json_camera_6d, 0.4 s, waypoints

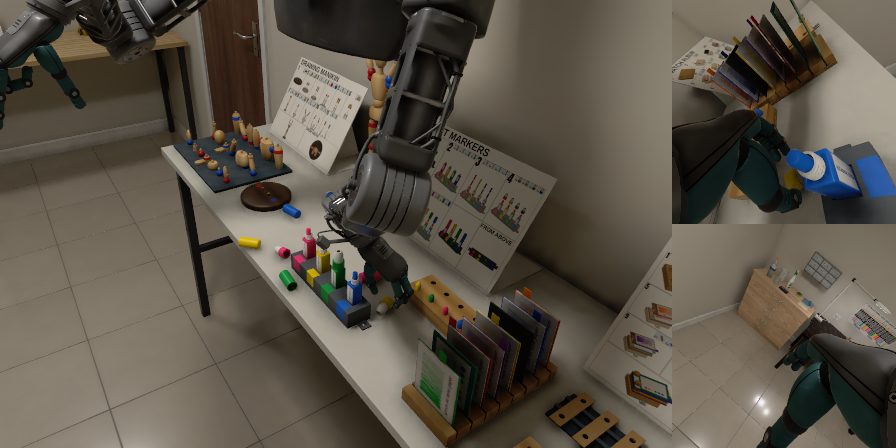R -446 -170 774, -1 84 54, -74 36 -57, 96, tips 15 -12 123, 23 106 124, 6 106 125, -10 40 66. L 109 155 1125, 10 76 65, -79 -34 51, 45, tips 15 -17 124, 23 -77 126, 6 -77 125, -10 -41 66. Base. Camera 1585, 1 -84 -54
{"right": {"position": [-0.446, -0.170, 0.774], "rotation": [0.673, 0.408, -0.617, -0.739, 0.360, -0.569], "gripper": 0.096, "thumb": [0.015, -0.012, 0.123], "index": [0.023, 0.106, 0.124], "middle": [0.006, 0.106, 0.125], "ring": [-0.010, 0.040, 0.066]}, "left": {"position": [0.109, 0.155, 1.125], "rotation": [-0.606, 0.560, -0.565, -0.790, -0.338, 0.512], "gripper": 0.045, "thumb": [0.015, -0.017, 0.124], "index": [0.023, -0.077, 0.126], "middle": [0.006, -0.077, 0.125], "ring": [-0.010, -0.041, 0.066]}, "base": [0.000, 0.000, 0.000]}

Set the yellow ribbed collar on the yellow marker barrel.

{"right": {"position": [-0.446, -0.170, 0.774], "rotation": [0.673, 0.408, -0.617, -0.739, 0.360, -0.569], "gripper": 0.096, "thumb": [0.015, -0.012, 0.123], "index": [0.023, 0.106, 0.124], "middle": [0.005, 0.106, 0.125], "ring": [-0.010, 0.040, 0.066]}, "left": {"position": [0.108, 0.172, 1.138], "rotation": [-0.606, 0.560, -0.565, -0.790, -0.338, 0.512], "gripper": 0.033, "thumb": [0.015, -0.022, 0.124], "index": [0.023, -0.069, 0.126], "middle": [0.006, -0.070, 0.125], "ring": [-0.010, -0.040, 0.065]}, "base": [0.000, 0.000, 0.000]}
